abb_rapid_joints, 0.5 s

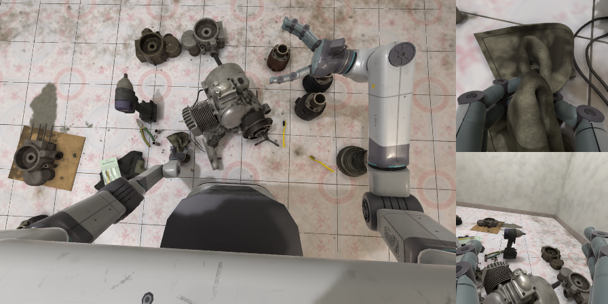R joints 35 26 -5 109 106 -69 7, 654 -120 619, 19 98 -7, 96 -17 24, 126, tips 0 -75 146, 12 74 147, -12 74 147. L joints 34 16 -45 16 -128 -21 -85, 434 337 22, 58 10 -81, 18 -98 1, 11, tips 0 11 141, 12 -17 145, -12 -18 144. Torso joints 7. Camera 330 4 1056, 9 3 -100, 4 -100 -3
T_ROB_R: MoveAbsJ [34.5,26.5,-4.8,108.6,106.3,-68.9,7.5], vmax, fine, tool0;
T_ROB_R: g_MoveTo 126.1;
T_ROB_R: Set_thumb [0.0,-74.9,145.6];
T_ROB_R: Set_index [11.5,73.6,146.7];
T_ROB_R: Set_middle [-11.5,73.6,146.7];
T_ROB_L: MoveAbsJ [34.1,15.6,-45.1,15.9,-127.7,-21.2,-84.9], vmax, fine, tool0;
T_ROB_L: g_MoveTo 11.2;
T_ROB_L: Set_thumb [0.0,10.6,141.0];
T_ROB_L: Set_index [11.5,-17.3,144.9];
T_ROB_L: Set_middle [-11.5,-18.0,144.2];
Set_torso [7.0];

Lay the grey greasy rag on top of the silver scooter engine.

T_ROB_L: MoveAbsJ [21.9,20.3,-32.3,37.2,-114.7,-15.7,-108.8], vmax, fine, tool0;
T_ROB_L: g_MoveTo 0.1;
T_ROB_L: Set_thumb [0.0,-9.4,131.1];
T_ROB_L: Set_index [11.5,6.2,136.5];
T_ROB_L: Set_middle [-11.5,-1.1,138.2];
